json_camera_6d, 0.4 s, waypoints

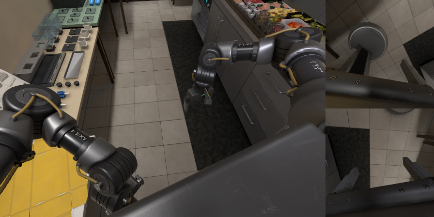R 169 -17 784, 0 58 81, -92 32 -23, 110. L -119 320 564, 4 54 84, 62 -68 40, 110. Base. Camera 801, 0 -58 -81
{"right": {"position": [0.169, -0.017, 0.784], "rotation": [0.398, 0.746, -0.533, -0.917, 0.324, -0.232], "gripper": 0.110}, "left": {"position": [-0.119, 0.320, 0.564], "rotation": [-0.784, -0.506, 0.360, 0.620, -0.676, 0.398], "gripper": 0.110}, "base": [0.000, 0.000, 0.000]}

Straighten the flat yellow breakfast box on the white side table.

{"right": {"position": [0.169, -0.017, 0.784], "rotation": [0.398, 0.746, -0.534, -0.917, 0.324, -0.232], "gripper": 0.110}, "left": {"position": [-0.119, 0.319, 0.565], "rotation": [-0.784, -0.506, 0.361, 0.620, -0.676, 0.399], "gripper": 0.110}, "base": [0.103, 0.000, 0.003]}
